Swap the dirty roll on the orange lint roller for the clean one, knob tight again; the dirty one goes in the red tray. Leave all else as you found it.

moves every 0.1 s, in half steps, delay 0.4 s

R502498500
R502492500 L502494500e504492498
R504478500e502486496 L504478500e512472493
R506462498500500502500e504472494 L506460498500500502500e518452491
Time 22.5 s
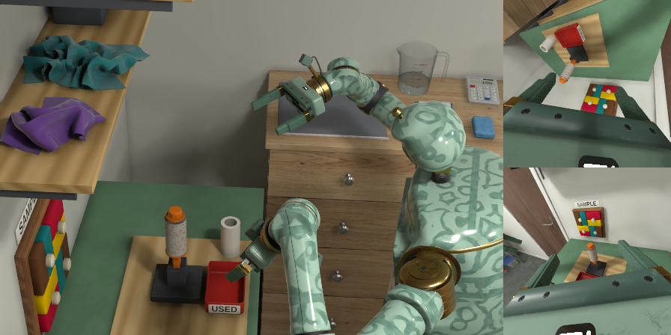C536 R516762660415529457455500589110e591790734 L506783564462579548443520421110e543789488

R506448498e504460492 L506448498e514444495
R502442500e502452490 L502442500e510442500
R500446500e504452492 L500444500e508442502
R500458500e506460494 L500458500e510452500
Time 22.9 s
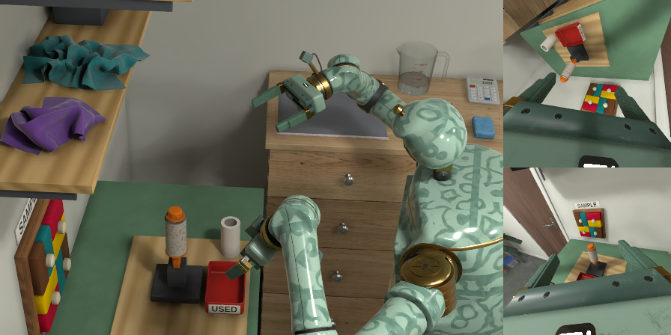C536 R516759660415529457455500589110e591788734 L506780564462579548443520421110e544787487

R500464500e506464494 L500464500e510458498
R498466500e506466494 L498466500e510458498
R498474502500500498500e508472496 L498474500e512462497
R498490502e506484498 Le512478497
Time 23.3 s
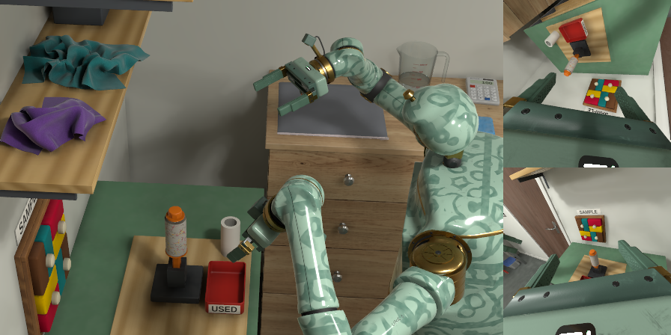C536 R517748660415529457455500589110e592779732 L507768563461579548443520421110e546774487

L500498500
L500500500500500498500
hold
hold
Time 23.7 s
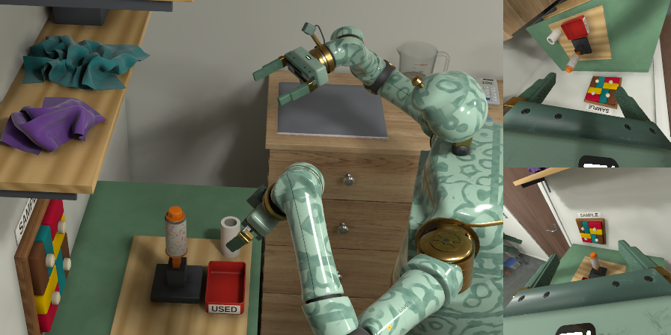C536 R516742660415529457455500589110e593772731 L506762564461579548443520421110e549766487

L502498500
B504498500
B509495500
B515491500
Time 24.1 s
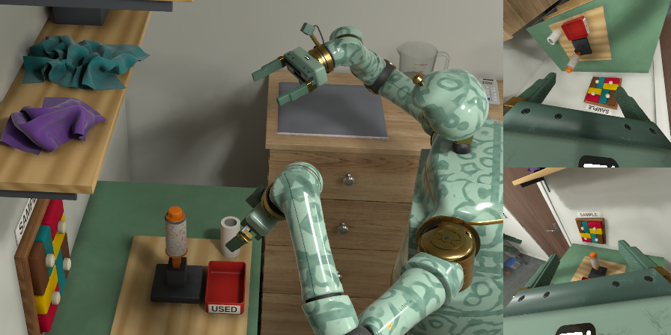C536 R516742661415530457455500589110e594772731 L506763564462579548443520421110e549765486

B520488500
B524487500
B526486500
R500498498 B526486501
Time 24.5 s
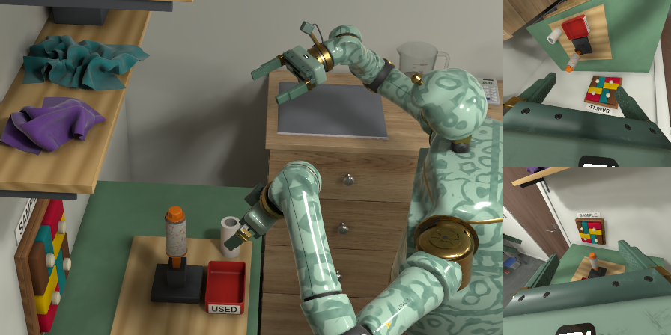C536 R515742662415530457455500589110e592772732 L505762565462579548443520421110e548765488

B524486501
B520488500
B516491500
B510494500
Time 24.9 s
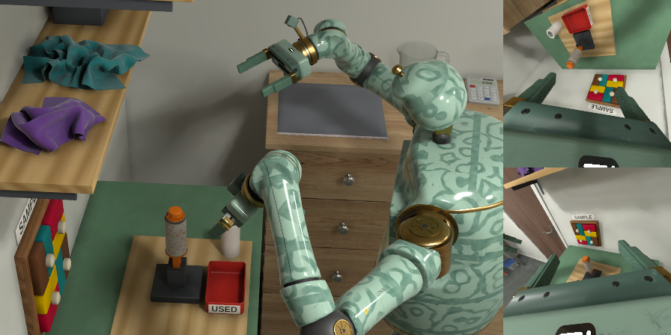C536 R506742670415530457455500589110e585772740 L496763573462579548443520421110e540765495

hold
hold
hold
hold
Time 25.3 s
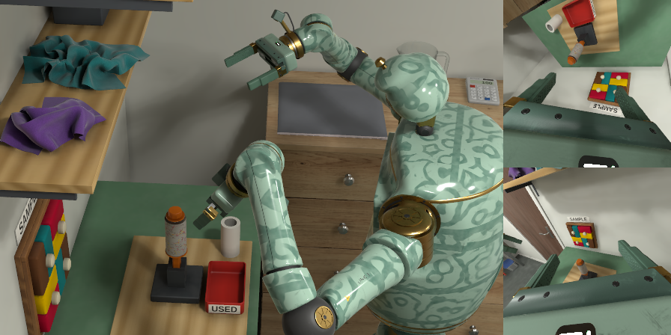C536 R499742677415530457455500589110e577772747 L489763580462579547443520420110e533765502

hold
hold
hold
L500500502500500500491
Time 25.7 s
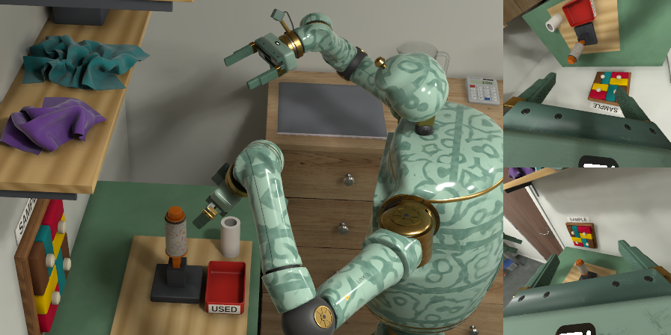C536 R499742677415530457455500589110e576772748 L490762580462579548443520421110e532765503

L493512518494504496500
L484528539488508493480
L473544563480512491500
L465554578475514487483
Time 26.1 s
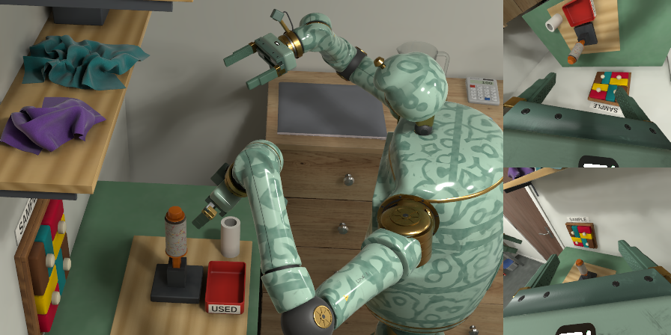C536 R499742677415530457455500589110e577772748 L489763580462579548443520420110e532765503

L464558586473516487500
L464558586473518487484
L464558586473518487500
L462558586473516485500
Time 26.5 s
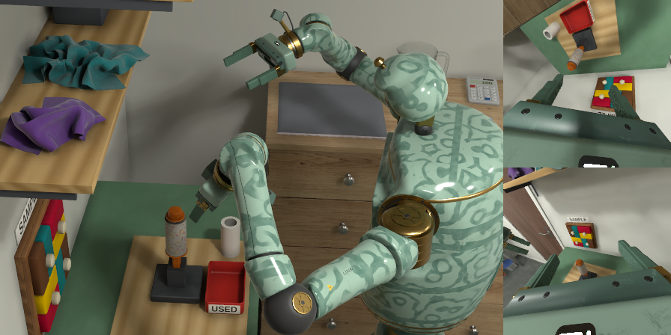C536 R499742677415530457455500589110e576772748 L485770590470586541439515422071e525764510

L462558586473516485500
L462558586473518487500
L464556582473518487500
L465550576475516489497
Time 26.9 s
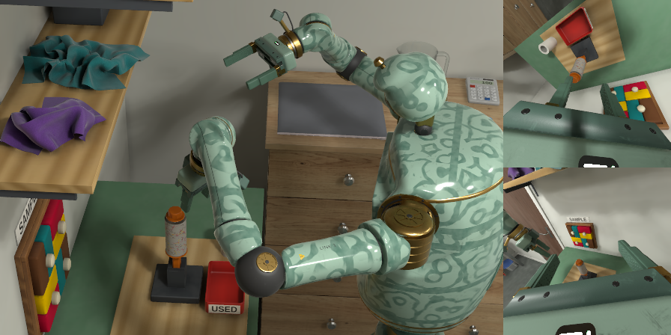C536 R499742677415530457455500589110e576772748 L477782607484595526431508428052e512762530

L473538561482512493500
L482526541488508497500
L491512518494504498500
hold
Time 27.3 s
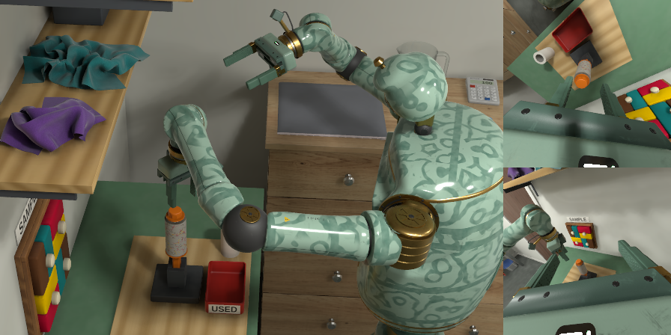C536 R499742677415530457455500589110e576772748 L469794625497600508423502437050e506758556

hold
hold
L496514504500500500497
L492532506500500500494
